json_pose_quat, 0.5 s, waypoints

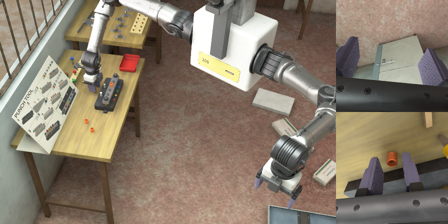R 291 -586 35, 0 0 -100, -94 -33 0, 32. L 577 511 436, 0 0 -100, 0 100 0, 94. Base. Camera 1327 685 1428, -57 -44 -70, -62 78 2
{"right": {"position": [0.291, -0.586, 0.035], "rotation": [0.000, 0.815, -0.579, 0.002], "gripper": 0.032}, "left": {"position": [0.577, 0.511, 0.436], "rotation": [0.000, 0.000, 1.000, 0.000], "gripper": 0.094}, "base": [0.000, 0.000, 0.000]}

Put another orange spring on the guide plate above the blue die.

{"right": {"position": [0.291, -0.586, 0.019], "rotation": [0.000, 0.815, -0.579, 0.003], "gripper": 0.000}}
